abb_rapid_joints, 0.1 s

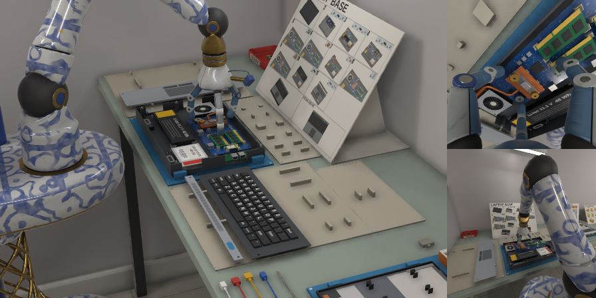R joints -39 29 -45 111 26 51 143, 476 17 26, 0 0 -100, -96 -29 0, 106, tips 0 -41 146, 61 35 147, -61 36 147. Torso joints 448. Base. Camera -69 -1615 832, 29 84 -46, 94 -34 -3
MoveAbsJ [-38.6,28.8,-45.2,111.3,26.4,50.6,142.8], vmax, fine, tool0;
g_MoveTo 105.5;
Set_thumb [0.0,-40.6,145.6];
Set_index [61.1,35.4,146.8];
Set_middle [-61.5,35.7,146.6];
Set_torso [447.6];
Set_base [0.0,0.0,0.0];

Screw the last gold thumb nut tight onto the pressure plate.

MoveAbsJ [-38.4,30.0,-45.3,107.6,25.6,53.7,143.6], vmax, fine, tool0;
g_MoveTo 142.1;
Set_thumb [0.0,-104.0,132.1];
Set_index [60.9,35.3,146.6];
Set_middle [-61.2,35.4,146.7];
Set_base [-0.2,-0.1,0.0];
